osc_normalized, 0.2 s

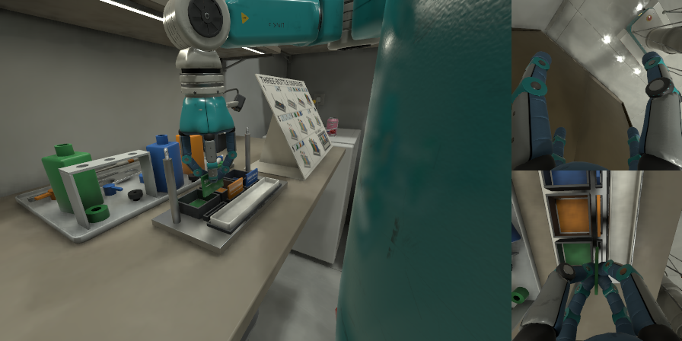R 354 -326 90, 3 -8 -100, -71 70 -8, 4, tips 0 -9 123, 8 0 123, 0 8 123, -9 0 122. L 358 397 277, 0 0 -100, 0 -100 0, 126, tips 0 73 123, 73 0 123, 0 -73 123, -73 0 123. Base. Head -60 20. Camera 124 -80 219, 47 -81 -35, -86 -51 0

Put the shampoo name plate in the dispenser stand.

[-0.015, 0.017, -0.106, -0.014, 0.037, 0.020, 1.00, 0.000, 0.000, 0.000, 0.000, 0.000, 0.000, 0.000, 0.000, 0.000, 0.000, -0.006, -0.006, 0.000, 0.000, 0.000, 0.000, 0.000, 0.000, -1.00, 0.000, 0.000, 0.000, 0.000, 0.000, 0.000, 0.000, 0.000, 0.000, 0.000, 0.000, 0.000, 0.000, 0.000, 0.000, 0.000, 0.000]
